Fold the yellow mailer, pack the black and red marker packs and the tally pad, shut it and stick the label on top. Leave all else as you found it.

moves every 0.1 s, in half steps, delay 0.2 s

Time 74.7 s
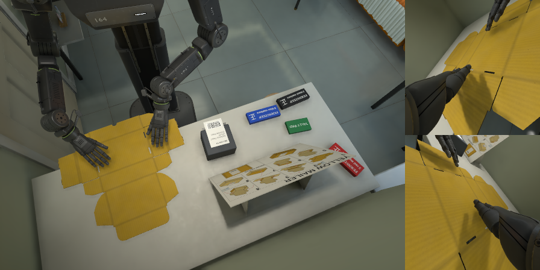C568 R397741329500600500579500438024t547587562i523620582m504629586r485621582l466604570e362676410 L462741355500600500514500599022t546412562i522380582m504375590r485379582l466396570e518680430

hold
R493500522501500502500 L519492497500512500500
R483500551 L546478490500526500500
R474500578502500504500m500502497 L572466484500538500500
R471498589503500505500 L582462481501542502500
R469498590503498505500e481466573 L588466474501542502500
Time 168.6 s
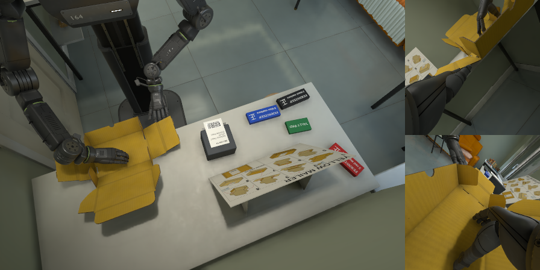C568 R418741321503600499598497522081t513490603i518589604m502592605r489590602l477588586e353672367 L458747374503598478484522596024t547413563i523382585m504371586r485379582l467396570e505674448

Rm500499501 L469448473508514503500i500498497
Rm501497502 L458456474508516503500i500499498
Rt502504501m501496502 L452466475507514501500
Rm501495502 L464478482506510499500i502496495
Rt502505502m501493502 Lt499499500
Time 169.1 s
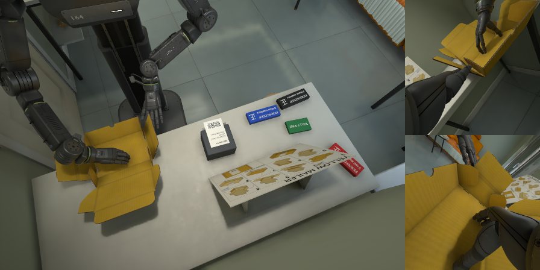C568 R418741320503600499598497522081t513488602i518589604m502595605r489590602l477588586e353672367 L451737369500599485494515599024t546413563i521382583m504371586r485379582l467396570e506675444

Rt502506502m501492502
Rt502507502m501491502 Lt500500499i503498497
Rm501490502 Li504498498
Rt501508502m502489502 Lt501500500
Rt501509502m502488502
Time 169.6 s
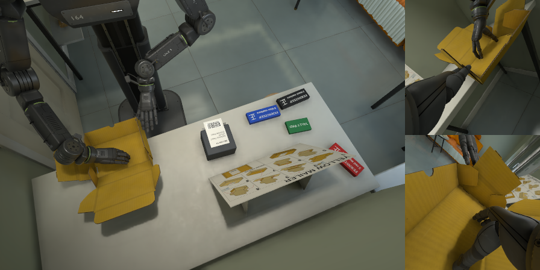C568 R418741320503600499598497522081t513488603i518589604m502595604r489590602l477588586e353672367 L449735368501599486496514599025t546413562i521379580m504371586r485379582l467396570e505676443

hold
Rm502486503 L510506506500500500500i503500499
Rt501508502 L538522521497494499500e522484518
Rm502484503 L560534544496492500500i503500500e539474532
Rt500506501m502484503 L566532563500498500500i502500500e549462540
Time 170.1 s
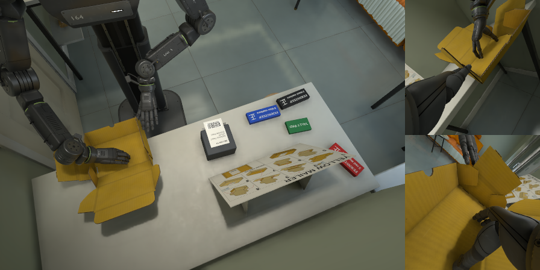C568 R418741320502600499598498522081t513489603i518589604m503594604r489590602l477588586e353672367 L451736369500599486495514599026t547413562i523378579m504371586r485379582l467396570e507675444

Rm502484503 L556516579503506501500e555456546
Rt500505500m502484502 L540492592504512500500i499501502e557446550
Rm502486502 L525480588502512499500i498501502e549450544
L512482559
Rm501489503 Li499500500
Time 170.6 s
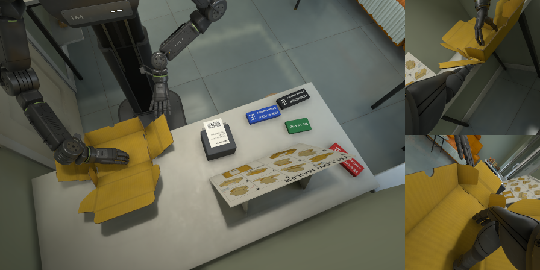C568 R418741320503600499598497521081t514490602i518589604m504587605r489590602l477588586e353672367 L462738386500599486498514599025t547413562i524378580m504371586r485379582l467396570e518665454

Rt499503501m501492503
Li500499499
Rm500495503
Rm500496502
Rm500497502 Li499501501m500499498
Rm500498502 Lt506504502i499504504m500500499
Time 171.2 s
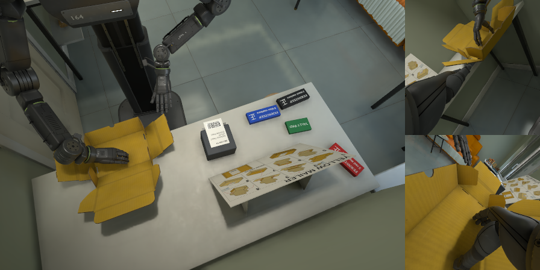C568 R418741321504600499598497521081t513492603i518589604m504584606r489590602l477588586e353672367 L463737389500599486500514599025t547413562i523378580m504371586r485379582l467396570e520663455

Rm500499502 Lt518523514i499512512m501506506r500514511l500504504
Rm500500502 Lt515548530i499518516m501517513r502552518l504530517
Rt499502500m500501501 L499500498t490569538i498523517m501528515r505580494l512561506
Lt452576528m501528511r506568465l514563479
Rm500502501 Lt452552513i499514507r503533457l507539466
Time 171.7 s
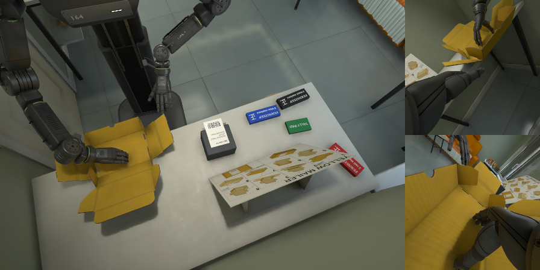C568 R418741321504600499598497521081t513492603i518589604m504585606r489590602l477588586e353672367 L463737389500599486500514599050t562457591i521397598m504390601r489433598l475429587e520663455

Rm500503501 Lt469528500m501510501l506510473
Lt488511497m500505500r500500492l503501491
Rm500504501 L498500496t495501500i500503501m500504500r500500498l501500496
Rm500505501 L467494492498502501500t498496501i500501500
L426488486496504500500t499488502i500504501m500505500r500500498l501500498
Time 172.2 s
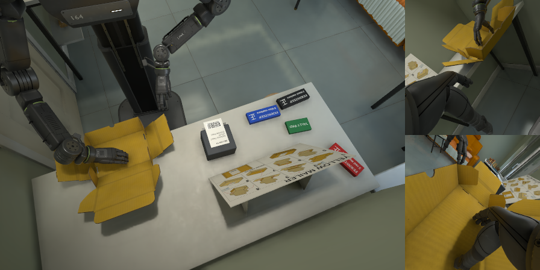C568 R418741321503600499598497521081t513493603i518589604m504586606r489590602l477588586e353672367 L463737389500599486500514599080t514510604i520411604m505410605r492466556l482468552e520663455

Rm500506500 L392482481493506499500t500498501i500505501m500503500r500500499l500499499
Rm499507500 L379480478491508500500t500497500i500507501m500505500
L379482474491508500500t500499499i500505500m500505500r500500501e413546483
Rm499508500 L383486467494508501500i500503500m500506500e415542474
L387492454496510502500t500498500i500503500m500505500e414542458
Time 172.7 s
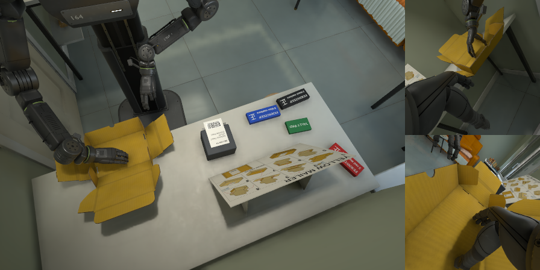C568 R418741321503600499598497521081t513494603i518589604m503587606r489590602l477588586e353672367 L442734386499598481504519598070t513501605i520420606m505417605r492466555l482467550e505672455

Rm500508500 L391500441498512501500t500496500i500504500m500505500e414540449
Rm500509499 L396506432500512500500m500505500e413536439
L399508428501512502500t500497500i500503500m500505500
Rm500509499 L415506429501512502500t500497500i500504500m500505500
L434504432501510502500t500497500
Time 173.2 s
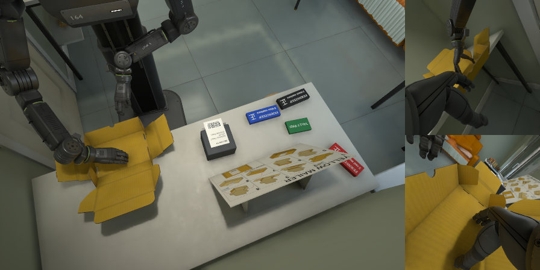C568 R418741321503600499598498521081t513493603i518589604m503591605r489590602l477588586e353672367 L420734375498598479511521597060t513497605i520424606m505425605r492466556l482467550e489679447

Rm500503500 L466504437t500497500i500503500
Rm499501500 L494502440t500494500i500502500m500504500r500500499
Rm499500501 L516500443t500501500i500500499m500501500r500500499
R501518502m499499501 L523500444t500497500i500502500m500502500
R508516485m500498501 L526500440t500501500i501500500m500498500r500500501e513504460
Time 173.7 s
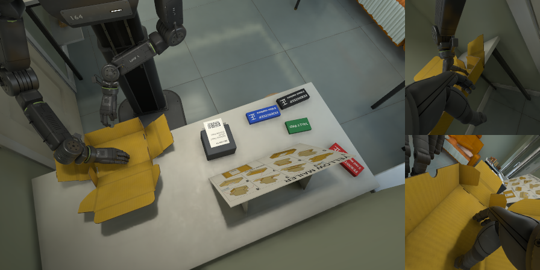C568 R418741321501600499598499522081t513493603i518589604m503594604r489590602l477588586e353672367 L410734361497598480516521597049t513492605i520429606m505431605r492466555l482467550e477682435

R519512461m500497501 L530502435i500500501m500497500e515502454
R528512441 L533502432i500499500e515502454
R532512430m498496501 L534502429500498500500m500497500e513500455
R534512429500498500500t496502500m497496502 L532500430
R531512433t495502500m497495502 L531500433m500498500
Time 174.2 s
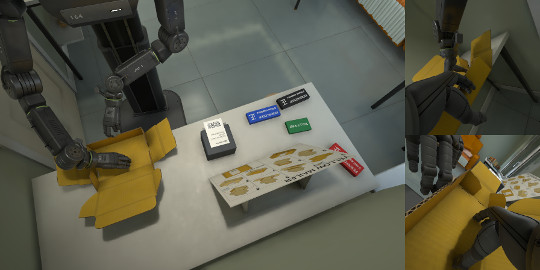C568 R422741313502600500598498522081t516492603i518589604m505593604r489590602l477588586e360671361 L416735347497598479515521597051t513492605i520429606m506429605r492466556l482467550e480683424

R525512452500498500500t494503500m497494502 L520500461
R513512473 L504500496
Rt493503501m497494502 L490500525
R499510498m497493502 L485500537m499499500
R498496501t494504500 L485500537m499500500
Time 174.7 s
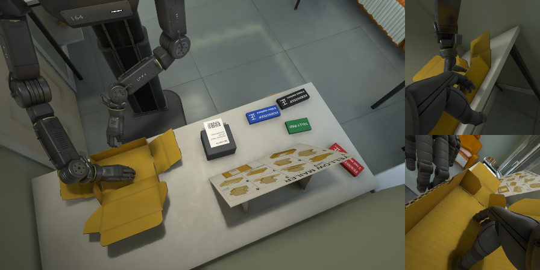C568 R426741303502600500597498523081t514491602i518589604m504592605r489590602l477588586e370668353 L419734341497598479515521597052t513493605i520428605m506428605r492466556l482467550e481683420

R498478501m498492502 L485502537m500501500
R500474500 L489500528
Rt502497501m501499500 L494500519
Rt504495501m502503499
Rm502504498
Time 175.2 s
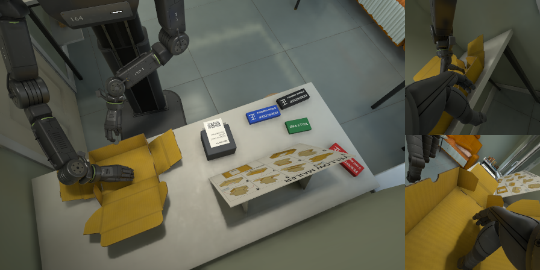C568 R426738303502600500597498523081t509494603i518589604m501585607r489590602l477588586e368668354 L416735347497598479515521597052t513493605i520428605m505428605r492466556l482467550e480683425

R501498502m501503499
hold
hold
hold
L500500504
R501498502
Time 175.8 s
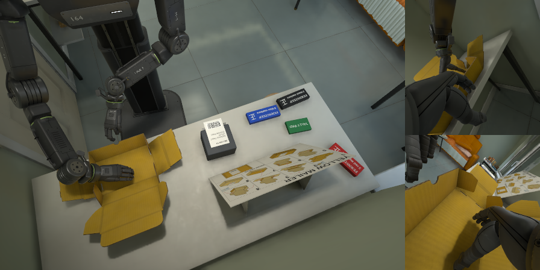C568 R426738303502600500597498523081t512490603i518589604m503589605r489590602l477588586e368668354 L416735347497598479515521597052t513493605i520428605m505428605r492466556l482467550e480683425

L500500504
hold
hold
R502460504
R499420503t500499500
R497396504501504502500
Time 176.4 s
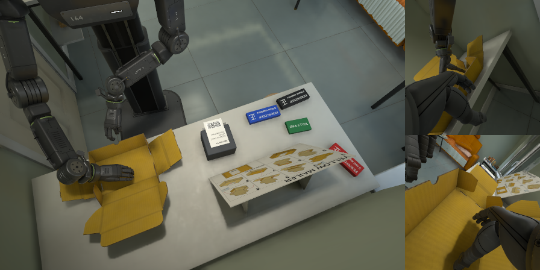C568 R426736303502600500597498523081t512490603i518589604m503589605r489590602l477588586e367668354 L416735348497598479515521597052t513493605i520428605m505428605r492466556l482467550e480683426

R493400504501510502500t500498499i500502499m500502499r500502499l500502499e444482495
R485430505501524502500
R477462507502536504500m500502499
R471486508502544504500t501498499i500502499m500502499r500502499l500502499
R471492508502546504500t501499500i499501500r500501500l500501499
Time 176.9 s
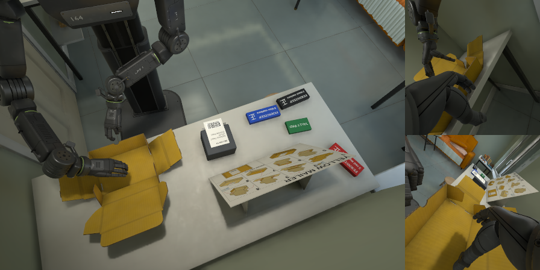C568 R424718304500600500599500511081t512487602i518591603m503591604r489592601l476590585e355666355 L416735348497598479515521597052t513493605i520428605m505428605r492466556l482467550e480683426

R471494508502548504500t500497498i499503498m500503498r500503498l500503498
R471494508502548504500t500500499i500499500m501500500r501500500l500501499
R470494506502548504500t500496497i500504497m500503498r500503498l500505496
R470494506500546504500t500498499i500505497m500502499r500502499l500502498
R470494506500546504500t500496498i500507496m500504498r500504497l500504497
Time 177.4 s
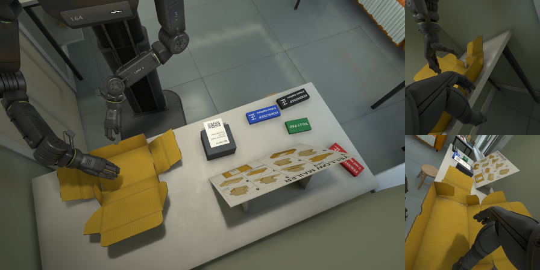C568 R417717305498600502597503475081t513485601i517591604m504594603r490594600l477592583e346667363 L416735348497598479515521597052t513493605i520428605m505428605r492466556l482467550e480683426

R471494508500546504500t500498499i500506496m500502499r500502499l500501499
R471494508500548504500t498496498i500507496m500504498r500504498l500503498
R472494507502548504500t500499500i500503498m500501500r500501500l499500500
R478496500502548504500t500496498i501508495m500504498r500504497l500503497
R487498493502548504500t501500500i501505497m500500499r500500499l501500500
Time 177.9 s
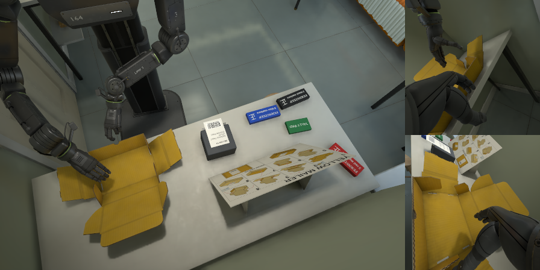C568 R410716306496600504582506443081t512481599i517596601m503599601r489599597l476596580e342669371 L416735348497598479515521597052t513493605i520428605m505428605r492466556l482467550e480683426

R502502486503546505500t498496497i501508494m500504496r500504497l500504496
R511502477504546504500t500500499i500503498m500499500r500500501l500500501
R518504473504546504500t498495497i500506495m500505497r500505497l499504496
R520504469504548503500t501500499i500503497m500500501r500499500l500501499
R520504469504548503500t501495496i500507494m500505496r500505496l499504495
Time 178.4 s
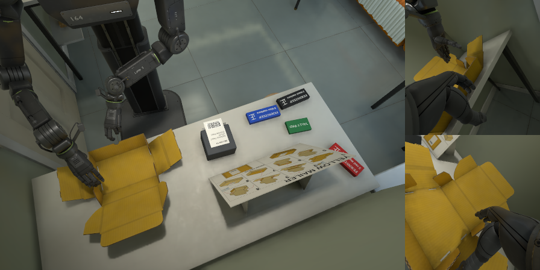C568 R410716302495600509556510418081t512478597i518600599m503601598r489602595l476598578e348673373 L416735348497598479515521597052t513493605i520428605m505428605r492466556l482467550e480683425

R520504469504548503500t501499499i500503497m500499500r500499500l500499501
R520504469504546503500t500495496i500506494m500505496r500505496l499504496
R520504469504546503500t500499500i500501498m500500501r500499500l500500501
R519506470504546503500t500496496i500507493m500505496r500505496l499504496
R518504473504544503500i500506494m500505495r500505496l499504496
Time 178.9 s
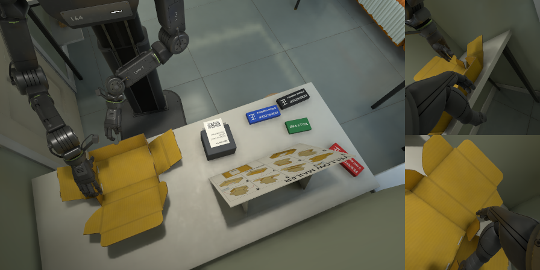C568 R413718296497599513527513405081t512473593i518604596m503605595r489606592l475602574e359676371 L416735348497598479515521597052t513493605i520428605m505428605r492466556l482467550e480683426

R513502482504532503500t500497496
R507500492501516502500m500502498
hold
hold
hold
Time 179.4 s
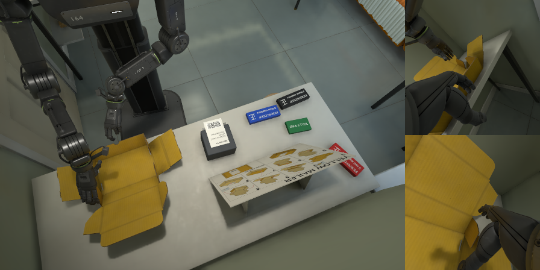C568 R416719291500599516502516401081t512469589i518610590m503610591r489611588l474604571e370676368 L416735348497598479515521597052t513493605i520428605m505428605r492466556l482467550e480683426

hold
R500498500 L502498499 B499500501
R500498496 L503498496 B497499502
R499498494500502500500 L503498492 B495498503
R498498492 L502498490500502500500 B493498504
R498498487 L503500487 B492497505
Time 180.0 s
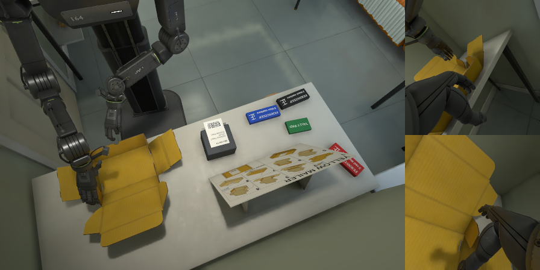C568 R416719291499599516503516401081t512469589i518610589m503610591r489611588l474604571e370676368 L416735348497598479515521597052t513493605i520428605m505428605r492466556l482467550e479683426

R499500485500502500500 L505500484500504500500 B491497506
R499498480500504500500 L506500481 B490496507
R498498479 L504500478500504500500 B489496508
R497498477500504500500 L506498477 B487496509
R496498475500504500500 L505498475500504500500e510498470 B486496510
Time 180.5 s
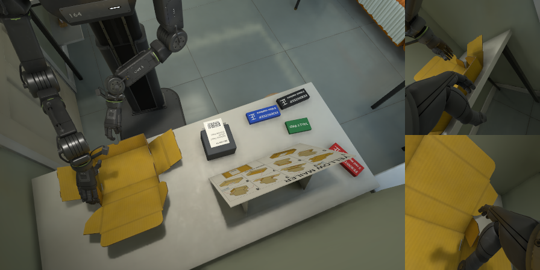C568 R416719292499599516503516401081t512469589i518610589m503610591r489611588l474604571e370675368 L416735348497598480515520597052t513493605i520428605m505428605r492466556l482467550e478683428

R498498474498506501500 L505498475500504500500 B485495510
R497498472498506501500 L506498472500506500500 B485494510
R496498471 L507498470500506500500 B485494511
R495498469499504498500 L506498468500506500500 B484495511
R497498468499506498500 L509500469 B484495511
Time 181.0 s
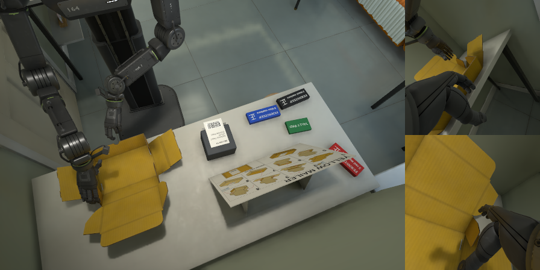C568 R416719292499599516503516401081t512469589i518610589m503610591r489611588l474604571e371673369 L416735348497598480514520597052t513493605i520428605m505428605r492466556l482467550e474683431

R498498470500506500500 L509498469498504501500 B484495511
R496498471498506501500 L508498471498506501500 B484494511
R496498471498506501500 L507498470500506500500 B484494511
R496498471 L505498470500506500500 B485494511
R495498473500504500500 L506498472500504500500 B485495510
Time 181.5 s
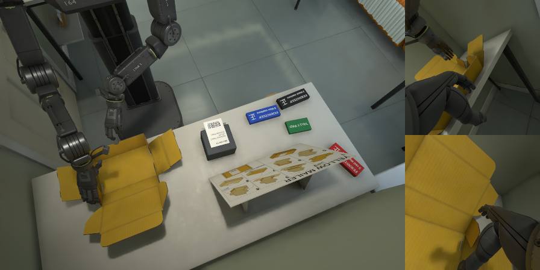C568 R416719292499599516503516401081t512469589i518610589m503610591r489611588l474604571e371669370 L416735348497598479514521597052t513493605i520428605m505428605r492466556l482467550e471682435

R497498472500504500500 L507500474500504500500 B486496510
R497498477500504500500 L508498476500504500500 B487496509
R500496478500504500500 L506498477500504500500 B488496508
R499498480500504500500 L506498477500504500500 B489496507
R497498481 L504500482 B490497507
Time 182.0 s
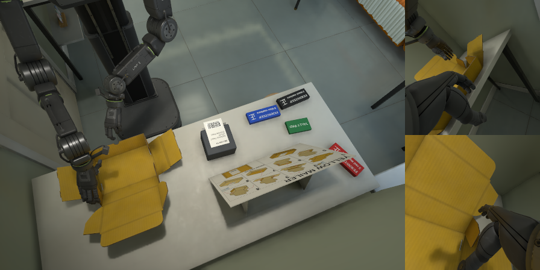C568 R416719292499599516503516401081t512469589i518610589m503610591r489611588l474604571e372666370 L416735348497598480514520597052t513493605i520428605m505428605r492466556l482467550e467680438

R497498486498504501500 L504498485498504501500 B492497506
R498498487 L504498489 B493497505
R500498491 L503498492 B495498504
R499500494 L501498493 B496499503
hold
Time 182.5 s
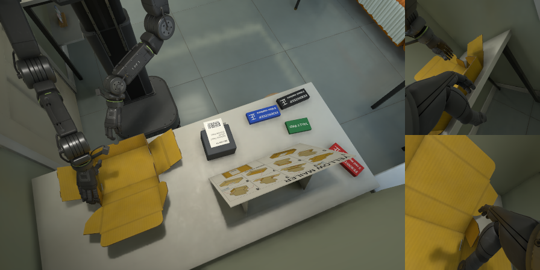C568 R416718292499599516503516401081t512469589i518610589m503610591r489611588l474604571e373664370 L416735348497598480514521597052t513493605i520428605m505428605r492466556l482467550e465680439

hold
hold
L501498502
R499496503e499508498 Le504508498
Re496518497 Le506518499
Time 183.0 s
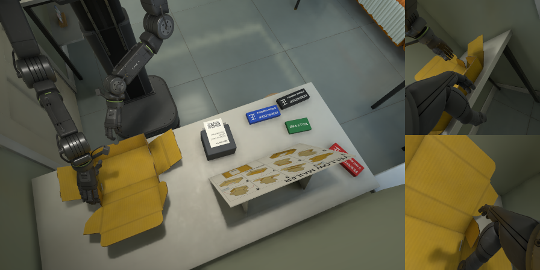C568 R417719292499599516503516401081t512469589i518610589m503610591r489611588l474604571e373663370 L416735348497598479514521597052t513493605i520428605m505428605r492466556l482467550e465679439

Re496528497 Le511528499
Re496532497 Le510532497
R501498502e498530496 Le510530497
R501500502e498522496 L501500502
hold
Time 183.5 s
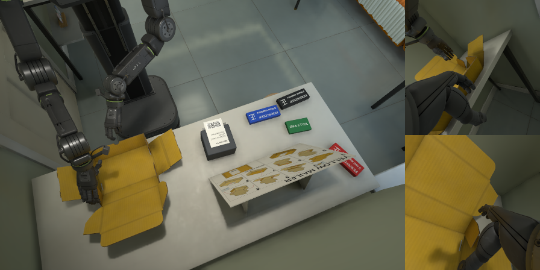C568 R416719292499599516503516401081t512469589i518610589m503610591r489611588l474604571e372667370 L416734348497598479514521597052t513493605i520428605m505428605r492466556l482467550e466683439

hold
hold
hold
R496516504e495498498 L501500493
R490532507500502500500e487498497 L502500486500502500500
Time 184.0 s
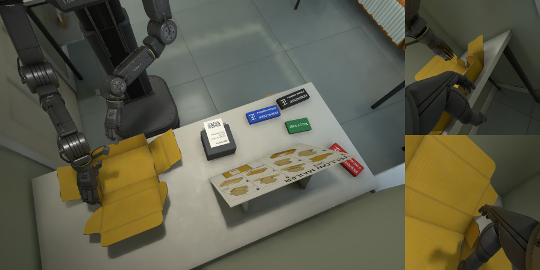C568 R417719292499599516503516401081t512469589i518610589m503610591r489611588l474604571e372670370 L416735348497598479514521597052t513493605i520428605m505428605r492466556l482467550e467686439

R488538508e488500499 L502498486
R491532509e492502502
R495520512
R496514518
R494504523 L502500499
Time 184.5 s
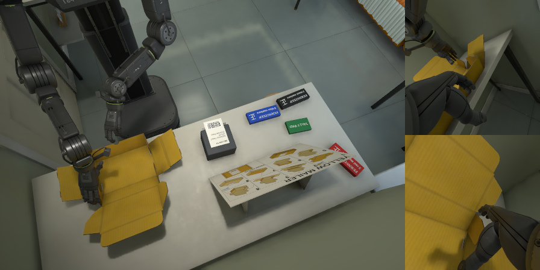C568 R415725293499599516502516401081t512469589i518610589m503610591r489611588l474604571e369671370 L416735346497598479515521597052t513493605i520428605m505428605r492466556l482467550e467686437

R492498529e477512512 L504500494
R491494531e469512509 L505500488
R491494531e468510507 L505498488
R491496531 L505498488
R491498531 L507498487
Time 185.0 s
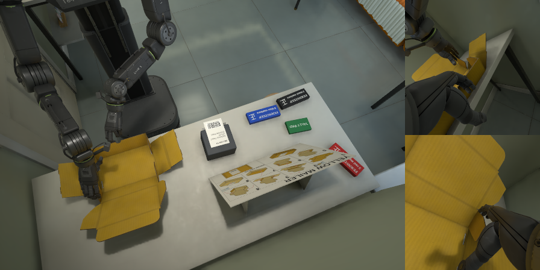C568 R413726298499599515502515401081t512469589i518610589m503611590r489611588l474604571e366673372 L417735344497598479515521597051t513493605i520428605m505429605r492466556l482467550e467685436

R492502533 L506498486
R492504533 L506498486
R491506531 L505500488
R490510530502500499500m500496503 L505500488
R490514530 L507500487
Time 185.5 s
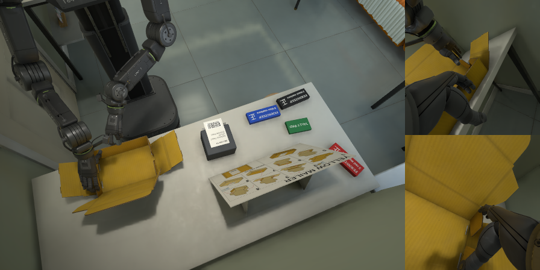C568 R411725305499599515502515401081t512469589i518610589m503613589r489611588l474604571e359677377 L418735341497598479515521597051t513493605i520428605m505429605r492466556l482467550e467684433

R489516528m500494504 L507498487
R492514520m500493505
Rm500492506
Rm500492506
R499510503 L499500498
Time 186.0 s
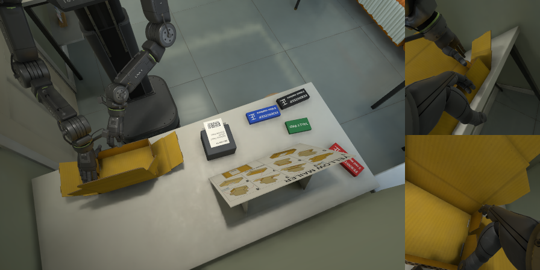C568 R410726309500599513502513401081t512469589i518610589m503613589r489611588l474604571e356679381 L419734339497598479515521597051t513493605i520428605m505429605r492466556l482467550e467683431

Rm501493505
hold
Rm502496504
Rm502498503
R501514502500500500500m502499503
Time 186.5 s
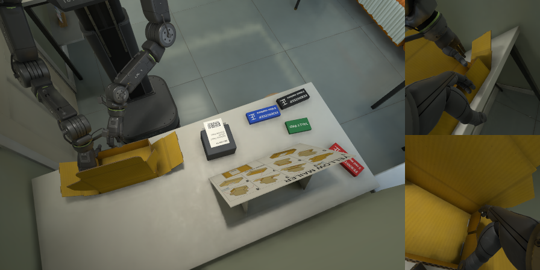C568 R410726309500599513502513401081t512469589i518610589m503608591r489611588l474605571e356679381 L419735339497598479515521597051t513493605i520428605m505429605r492466556l482467550e466683431

R499520503491500500500
R499526503479500499500m502500503
R499530503475500499500m502500502 Lm499499499
R504526503479506499500m501499502
R511518504491516500500
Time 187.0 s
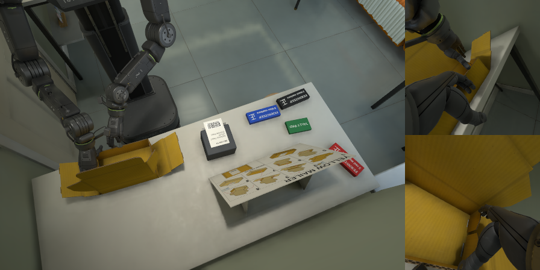C568 R410728309500600502502502400081t512469589i518610589m504610592r489611588l474605571e355681383 L419735339497598479515521597051t513493605i520428605m505429605r492466556l482467550e466683431

R514512502500520500500 L505498511
Rt502500500 L514498527m501500501
Rt505500501m498496503 L539496541
Rt506499501m498495503 L574492545503502501500
Rt507499501 L606488545
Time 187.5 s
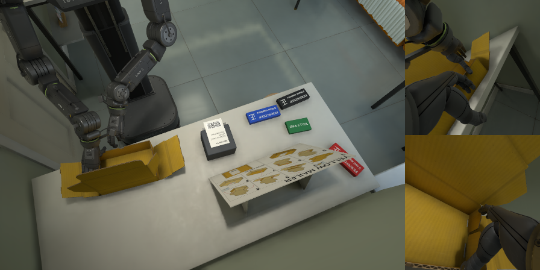C568 R411730309500600495493495400081t508469588i518610589m505613591r489611588l474605571e358682386 L421734342497598479515521597052t513493605i520428605m505428605r492466556l482467550e469684435

Rt508499500m497494503 L624486545504502500500e609478548
Rt507500500m497494503 L626486546e609470548
Rt507500500m497493503 L625484544502502499500
Rt506500500 L624484545502504499500
Rt508500500 L624484545
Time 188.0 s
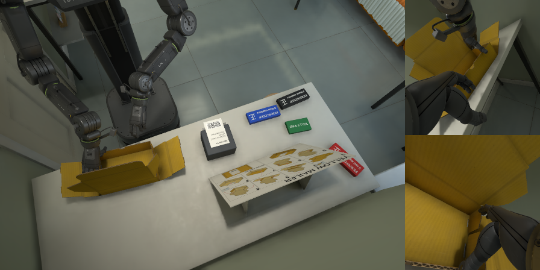C568 R412730309500600495493495400081t510469589i518610589m504612590r489611588l474605571e358682386 L446731352497598481516519597051t513493605i520428605m505428605r492466556l482467550e491680445

Rm498493503 L625484535504500500500
Rt508500499 L629484515506496499500
Rt504500500m500501500 L628484496506492499500
Rt502500500m501503499 L629484484506488499500
Ri500498501m502504498 L605486485504490500500
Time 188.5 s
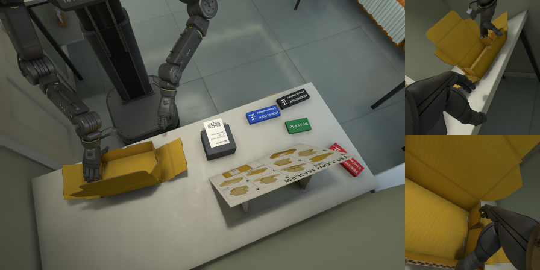C568 R412731309500600496493496400081t517468588i518612588m502606593r489611588l474605571e358682386 L474728358497599484516516597051t513493605i520428605m505428605r492466556l482467550e510669453

Rt501500500i500498502 L564490490
Rt500500501i500497503m501502499 L525496496502498499500
hold
Rt499500501i500496503
Rt499501500
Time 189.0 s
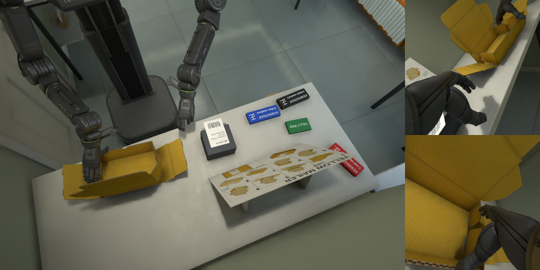C568 R412731309500600496493496400081t515468589i518612589m503610591r489611588l474605571e358682386 L488726356498599486511514598051t513493605i520428605m505428605r492466556l482467550e515663452

Rt498501500
hold
Ri501496502 L496500500
hold
L496500500
